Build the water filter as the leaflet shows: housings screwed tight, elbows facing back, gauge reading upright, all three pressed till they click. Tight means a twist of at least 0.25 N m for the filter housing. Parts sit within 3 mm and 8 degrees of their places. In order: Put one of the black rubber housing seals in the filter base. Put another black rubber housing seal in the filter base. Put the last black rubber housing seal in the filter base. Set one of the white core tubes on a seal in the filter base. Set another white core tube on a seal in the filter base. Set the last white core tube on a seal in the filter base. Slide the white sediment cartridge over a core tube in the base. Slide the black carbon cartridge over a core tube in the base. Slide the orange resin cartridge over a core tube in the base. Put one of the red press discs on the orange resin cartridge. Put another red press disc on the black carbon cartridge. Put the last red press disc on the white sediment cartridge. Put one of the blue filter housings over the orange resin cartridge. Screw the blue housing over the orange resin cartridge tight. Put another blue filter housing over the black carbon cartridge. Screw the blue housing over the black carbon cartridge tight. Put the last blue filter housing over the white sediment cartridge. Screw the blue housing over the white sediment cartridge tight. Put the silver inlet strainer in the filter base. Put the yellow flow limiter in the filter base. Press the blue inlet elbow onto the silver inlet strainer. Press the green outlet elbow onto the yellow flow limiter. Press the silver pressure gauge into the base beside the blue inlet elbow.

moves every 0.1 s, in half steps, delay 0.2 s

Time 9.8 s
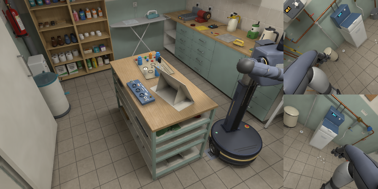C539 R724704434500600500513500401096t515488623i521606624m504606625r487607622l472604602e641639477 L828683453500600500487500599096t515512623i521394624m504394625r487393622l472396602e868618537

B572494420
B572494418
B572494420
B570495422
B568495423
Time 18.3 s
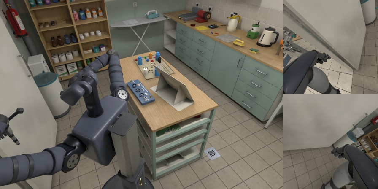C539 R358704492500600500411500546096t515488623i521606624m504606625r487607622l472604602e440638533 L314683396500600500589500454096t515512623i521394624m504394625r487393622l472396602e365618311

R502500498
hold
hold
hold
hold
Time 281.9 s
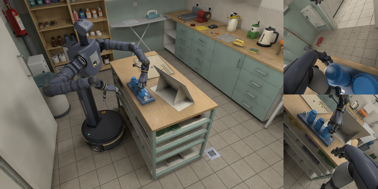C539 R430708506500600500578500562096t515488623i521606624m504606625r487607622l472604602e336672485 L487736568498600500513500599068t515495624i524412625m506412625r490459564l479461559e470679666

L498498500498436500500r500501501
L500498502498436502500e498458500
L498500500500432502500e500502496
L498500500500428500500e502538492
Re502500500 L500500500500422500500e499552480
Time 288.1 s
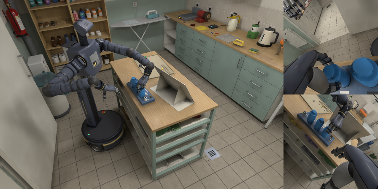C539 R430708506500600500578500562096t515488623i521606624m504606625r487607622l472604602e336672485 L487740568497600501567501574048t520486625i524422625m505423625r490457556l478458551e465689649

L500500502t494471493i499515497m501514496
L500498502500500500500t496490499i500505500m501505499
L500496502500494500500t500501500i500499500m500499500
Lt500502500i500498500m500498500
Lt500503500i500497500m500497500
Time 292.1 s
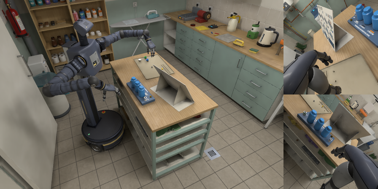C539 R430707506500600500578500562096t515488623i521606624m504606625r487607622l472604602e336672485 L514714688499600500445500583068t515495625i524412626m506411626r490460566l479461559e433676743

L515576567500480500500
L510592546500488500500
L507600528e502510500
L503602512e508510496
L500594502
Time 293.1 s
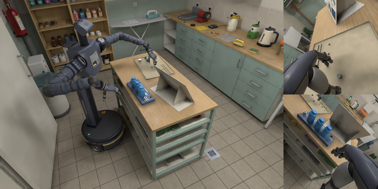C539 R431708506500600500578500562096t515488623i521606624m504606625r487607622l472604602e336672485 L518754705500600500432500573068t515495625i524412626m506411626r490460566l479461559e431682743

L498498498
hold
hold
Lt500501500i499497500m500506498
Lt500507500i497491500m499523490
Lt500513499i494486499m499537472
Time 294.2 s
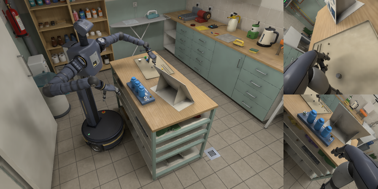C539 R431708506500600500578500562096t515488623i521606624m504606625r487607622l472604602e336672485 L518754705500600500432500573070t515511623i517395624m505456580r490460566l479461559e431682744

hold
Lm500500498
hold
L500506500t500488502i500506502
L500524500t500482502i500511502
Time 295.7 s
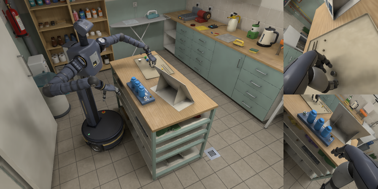C539 R431708506500600500578500562096t515488623i521606624m504606625r487607622l472604602e336672485 L518762705500600500432500573020t515478625i516428626m506457574r490460566l479461559e432685742

L500502500t500495500i500507500m500499500r500500501l500500501
Lm500500501r500500501l500500501
Lt500496500i500505500m500500501
Lt500495500i500506500
Li500506500
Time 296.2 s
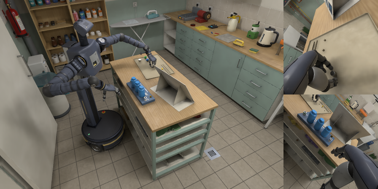C539 R431708506500600500578500562096t515488623i521606624m504606625r487607622l472604602e336672485 L518763705500600500432500573011t515472625i516435626m506457575r490460566l479461560e432685742

Lt500496500i500506500
Lt500495500i501507500l500500499
Lt500498499i501503499
Lt500494498i501507497m500500498r500500498l500500498
Lm500500497r500500497l501500497
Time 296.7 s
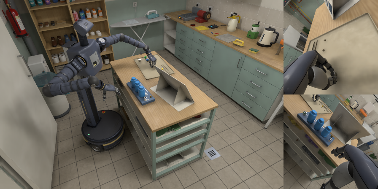C539 R430708506500600500578500562096t515488623i521606624m504606625r487607622l472604602e336672485 L518762705500600500432500573004t515468625i516441627m506457575r490460566l479461560e432685742

Lt501492498i501507498m500500497r500500497
Lm500500497r500500497l501500497
hold
L500490500m500500497r500500497l500499498
L500468500
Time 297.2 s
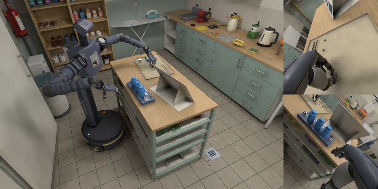C539 R431708506500600500578500562096t515488623i521606624m504606625r487607622l472604602e336672485 L518763705500600500432500573004t515468624i516442626m506456570r490460562l479461555e432685742

L500438500m500500497r500499498l500499499
L500412498
L498398494
L497394488
L497396474
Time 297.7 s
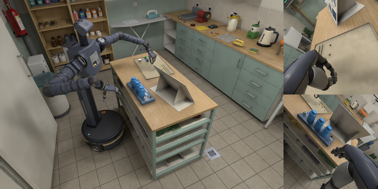C539 R430708506500600500578500562096t515488623i521606624m504606625r487607622l472604602e336672485 L518745704500600500432500573004t515468624i516442626m506456567r490459560l479459554e429680745

L494404454
L491416436
L488432418500498500500
L488446406500496500500e525490487
L485458401e533488480
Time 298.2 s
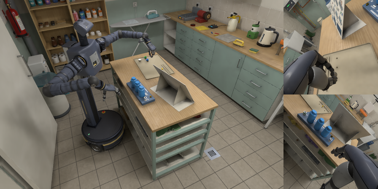C539 R430707506500600500578500562096t515488623i521606624m504606625r487607622l472604602e336672485 L516721691500600500431500573004t515468624i516442626m506456567r490459560l479459554e430677744

L485464397500498500500
L485468397500496500500
L485468397
L485468397498498500500
L483468397500498500500
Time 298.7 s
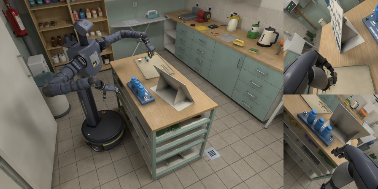C539 R431708506500600500578500562096t515488623i521606624m504606625r487607622l472604602e336672485 L512711663500600501429500571004t515468624i516442626m506456567r490459560l479459554e440675737

Re500500498 L483468397500496500500e554484446
L483468397e553480440
L485466397500498500500e551480436
L485466397500498500500
L485468397500496500500
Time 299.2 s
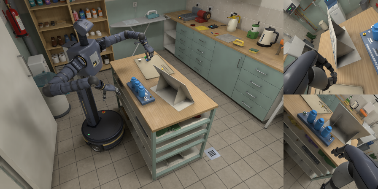C539 R430708506500600500578500562096t515488623i521606624m504606625r487607622l472604602e336672485 L507702635500600501428500569004t515468624i516442626m506456567r490459560l479459554e455671722

L483468397
L483468397500498500500
L483466397500498500500e532468410
L485466397498496498500
L485466399
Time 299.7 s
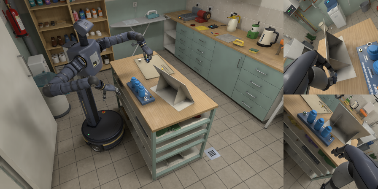C539 R431707506500600500578500562096t515488623i521606624m504606625r487607622l472604602e336672485 L503693607500600501426499567004t515468624i516442626m506456567r490459560l479459554e466665699

L483468399500498500500
L485466397500496500500
L485468397e497464400
L483470397500498498500e491470398
L483478397500496498500e485478395
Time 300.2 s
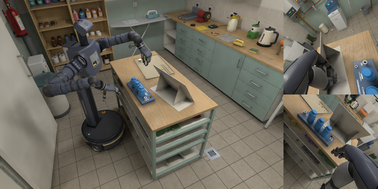C539 R431708506500600500578500562096t515488623i521606624m504606625r487607622l472604602e336672485 L499684579500600501424499565004t515468624i516442626m506456567r490459560l479459554e469657672

L483498399t502493498r500499499e481492399
L488532410498498500500e482506417
L491566430
L496592460
L499606486
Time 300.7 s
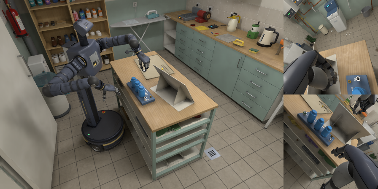C539 R430708506500600500578500562096t515488623i521606624m504606625r487607622l472604602e336672485 L495688554500600501422499563003t516467624i516442626m506456567r490459559l479459554e464656648

L500610498
L500608502e508550508
L498610502
L498608500
L500606500500498500500
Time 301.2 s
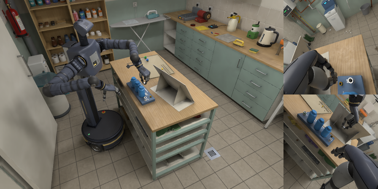C539 R431707506501600500578500562096t515488623i521606624m504606625r487607622l472604602e336672485 L495717552500600500422500563003t516467624i516442626m506456567r490458559l479459554e466671648

L502594502
L500574502
L498548502e498520498
L498522500
hold
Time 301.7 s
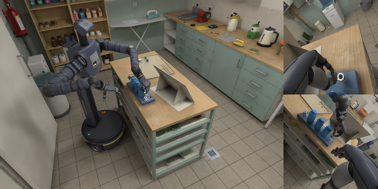C539 R431708506500600500578500562096t515488623i521606624m504606625r487607622l472604602e336672485 L495740552500600500422500562003t516467624i516442626m506456567r490458559l479459554e466683647

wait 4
L502498502
hold
hold
hold
L500516500504500498500
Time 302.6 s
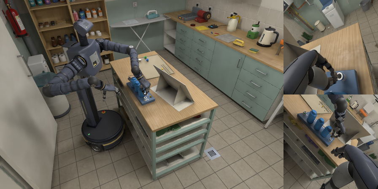C539 R431708506500600500578500562096t515488623i521606624m504606625r487607622l472604602e336672485 L495740552500600500422500562003t516467624i516442626m506456567r490458559l479459554e466683647

L500532498506500496500t500494499
L498532498
L500522500
L500518502
L500516502
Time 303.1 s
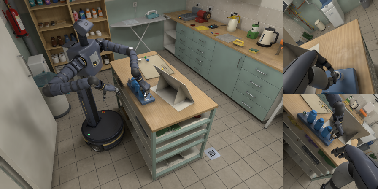C539 R431708506500600500578500562096t515488623i521606624m504606625r487607622l472604602e336672485 L495746551502600503422500562004t516468625i516442626m506456567r490458559l479459554e465686645

L500510500
hold
L498500500
hold
Lt500495499i500505499
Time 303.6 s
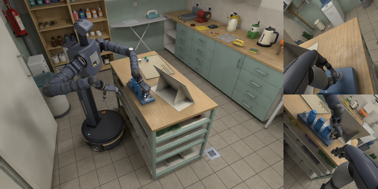C539 R431708506500600500578500562096t515488623i521606624m504606625r487607622l472604602e336672485 L495749552502600503422500562004t516468625i516442626m506456567r490458559l479459554e464687645

L500500500t500498500i500502500
Lt500501500i500499500
Lt500502500i500498500
Lt500504499i500497499
Lt500504500i500496500
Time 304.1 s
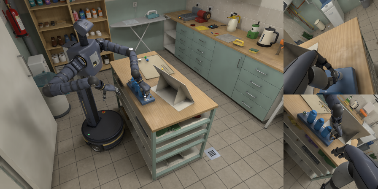C539 R430708506500600500578500562096t515488623i521606624m504606625r487607622l472604602e336672485 L495749552502600503422500562006t516469625i516440626m506456567r490458559l479459554e464687645

Lt500507500i500491500m500500502r500500502l500500502
Lt499504500i499492500m500501504r500500503
Lm500502504r500500504
Lm500501503l500500502
Lm500500502r500500502
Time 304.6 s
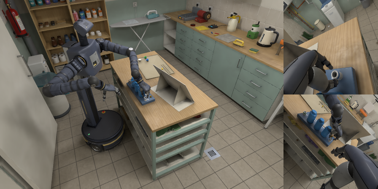C539 R431708506500600500578500562096t515488623i521606624m504606625r487607622l472604602e336672485 L495749552502600503422500562016t515476625i515431626m506457570r490459562l478459556e464687645

Lm500499502r500500502l500500502
Li500501500
Lm500499502r500501501
Lr500501501l500501501
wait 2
Lr500500501l501501501
L500496502
L500474502
L500446500
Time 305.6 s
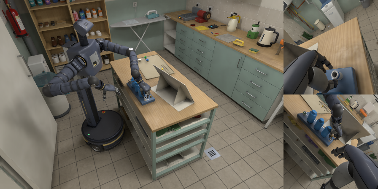C539 R431708506500600500578500562096t515488623i521606624m504606625r487607622l472604602e336672485 L495748552502600503422500562017t515476625i515431626m507457574r490460566l479461560e464687645

L500416500e508450500
L500396500
L500388500
L500388500
L500388502e498438498
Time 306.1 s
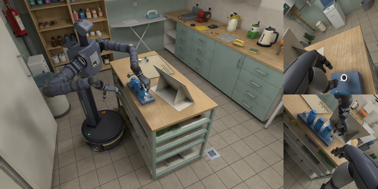C539 R430708506500600500578500562096t515488623i521606624m504606625r487607622l472604602e336672485 L495726551502600503422500562017t515476625i515431626m507457574r490460566l479461560e466675647

L502390508502500500500
L507394524
L516404545
L527424571
L534448591e514478579
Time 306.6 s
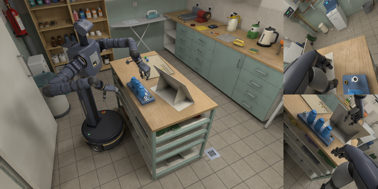C539 R430708506501600500578500562096t515488623i521606624m504606625r487607622l472604602e336672485 L497697556502600503422500562017t515476625i515431626m507457574r490460566l479461560e466661650

L537472600498500502500e514490591
L539488604e510502596
L539498606e506510594
L539500606e500512592
L539498606e494512590
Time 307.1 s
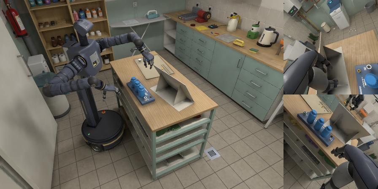C539 R431708506500600500578500562096t515488623i521606624m504606625r487607622l472604602e336672485 L507690583502600502422500562017t515476625i515431626m507457574r490460566l479461560e469659674

L539500606500498500500e490512585
L539500604e486514581
L539500604500500502500e481512577
L539498606500500502500
L539498606
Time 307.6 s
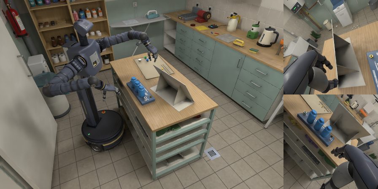C539 R431707506501600500578500562096t515488623i521606624m504606625r487607622l472604602e336672485 L517690611501600502421500562017t515476625i515431626m507457574r490460566l479461560e466662697

L539498606
L539498606
L539500604
L539498604498498502500e476502543
L539498606
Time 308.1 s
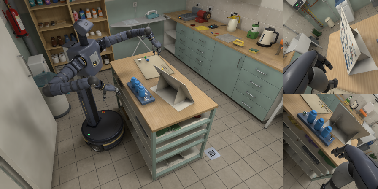C539 R431708506501600500578500562096t515488623i521606624m504606625r487607622l472604602e336672485 L528689640501600502421500562017t515476625i515431626m507457574r490460566l479461560e460666713

L537498606
L537500606
L539502606
L539508602
L537522600e492502510
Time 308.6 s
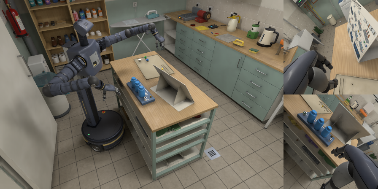C539 R430707506501600500578500562096t515488623i521606624m504606625r487607622l472604602e336672485 L538689669500600501421500561017t515476625i515431626m507457574r490460566l479461560e455667721

L532546589
L527570573500498500500
L518592549
L511604526
L504610510
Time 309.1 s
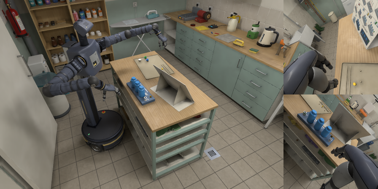C539 R430707506501600500578500562096t515488623i521606624m504606625r487607622l472604602e336672485 L546704690499600500420499561017t515476625i515431626m507457574r490460566l479461560e454673723

L500612502
L498612500e494538504
L498612500e496534500
L500610502
L500604500
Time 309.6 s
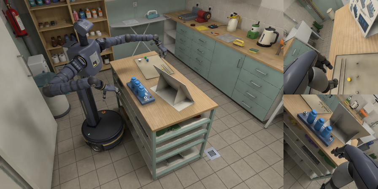C539 R430707506501600500578500562096t515488623i521606624m504606625r487607622l472604602e336672485 L547734692500600501420499560017t515476625i515431626m507457574r490460566l479461560e452684724

L500582498
L500558500
L500530500
hold
hold
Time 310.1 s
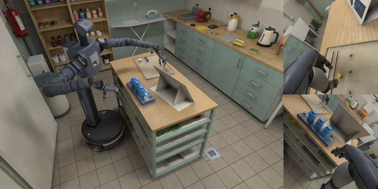C539 R431708506500600500578500562096t515488623i521606624m504606625r487607622l472604602e336672485 L547754692500600501420499561017t515476625i515431626m507457574r490460566l479461560e453692721

hold
hold
L500518500
L498538500
L498542500
L500534500
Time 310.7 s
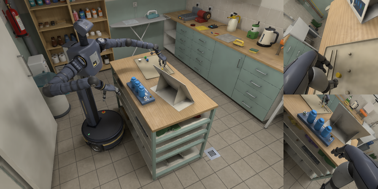C539 R430708506500600500578500562096t515488623i521606624m504606625r487607622l472604602e336672485 L547757692500600501420499560017t515476625i515431626m507457574r490460566l479461560e453694720

L500520500
hold
hold
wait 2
L500502498t500494500i500507500
L498502496
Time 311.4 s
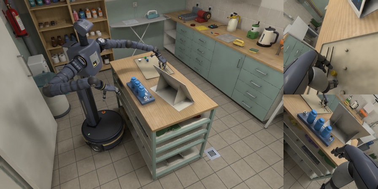C539 R431708506500600500578500562096t515488623i521606624m504606625r487607622l472604602e336672485 L547762692500600501420500560017t515476625i515431626m507457574r490460566l479461560e453696719

L498502498t500495500i500507500
Lt500495500i501507500
Lt500496500i501507500
Lt500495500i501507500
Lt500496499i500505498r500500499l500500499
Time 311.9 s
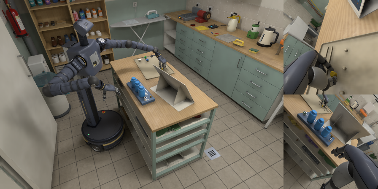C539 R430708506500600500578500562096t515488623i521606624m504606625r487607622l472604602e336672485 L547762692500600501420500560005t515469625i516441626m507457574r490460566l479461560e453696719

Lt501494498i501507497m500500497r500500497l500500498
Ll501500497
Lt501493498m500500497r500500497
Lt500494498m500500497r500500497l501500497
L500496500
